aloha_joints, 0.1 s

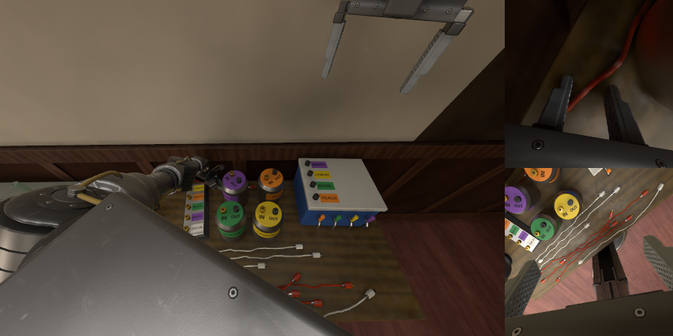R joints 161 -10 -138 82 -23 76 -160, 457 11 1495, 0 0 -100, 0 -100 0, 110. L joints 44 29 -93 13 -28 31 43, 537 475 736, 28 -27 -92, -69 -72 0, 35. Torso joints 918. Base. Camera 118 36 1609, 56 30 -77, 47 -88 0
[0.774, 0.507, -1.629, 0.233, -0.488, 0.537, 0.759, 0.32, 2.802, -0.179, -2.415, 1.426, -0.408, 1.326, -2.800, 1.00, 0.918, 0.000, 0.000, 0.000]

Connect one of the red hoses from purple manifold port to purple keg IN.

[0.772, 0.505, -1.629, 0.232, -0.484, 0.535, 0.762, 0.32, 2.802, -0.178, -2.416, 1.426, -0.408, 1.326, -2.800, 1.00, 0.918, 0.000, 0.000, 0.000]
